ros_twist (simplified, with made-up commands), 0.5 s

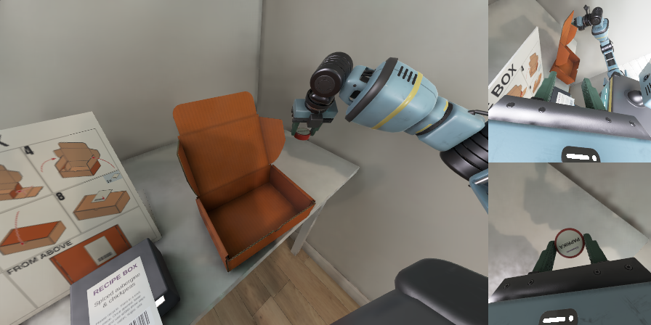R 633 -376 113, 38 -16 -91, -38 -93 1, 53. L 483 237 309, 10 -90 -42, -80 -33 51, 50. Base. Head -19 40. Camera 237 -28 390, 72 -25 -65, -33 -94 0

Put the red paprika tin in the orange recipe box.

right_twist: {linear: {x: -0.205, y: 0.077, z: 0.035}, angular: {x: 0.01, y: 0.00, z: 0.37}}
right_gripper: {position: 0.050}
left_twist: {linear: {x: 0.000, y: 0.000, z: 0.000}, angular: {x: 0.00, y: 0.00, z: 0.00}}
left_gripper: {position: 0.050}
cmd_vel: {linear: {x: 0.000, y: 0.000}, angular: {z: 0.000}}
head: {pan: 0.00, tilt: 0.00}
